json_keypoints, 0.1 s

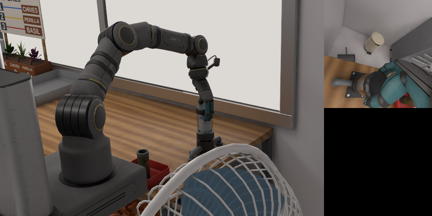R 558 1 927, 16 27 -95, -53 -79 -32, 51, tips 11 7 104, 18 71 105, 3 71 105. Base. Camera -651 -939 1528, 68 64 -35, 66 -75 -7
{"arm": {"points": [538.8, -31.4, 1040.4, 577.2, 29.5, 937.9, 539.3, -26.7, 915.2], "thumb": [11.0, 6.9, 103.9], "index": [17.6, 71.2, 105.2], "middle": [3.5, 70.8, 105.0]}, "base": [0.0, 0.0, 0.000]}

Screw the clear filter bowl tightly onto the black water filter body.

{"arm": {"points": [522.9, -12.6, 1040.0, 583.8, 9.6, 935.2, 532.7, -5.8, 917.4], "thumb": [14.9, 28.2, 101.4], "index": [17.0, 56.8, 104.4], "middle": [4.8, 62.0, 103.7]}, "base": [0.2, -0.1, 0.000]}
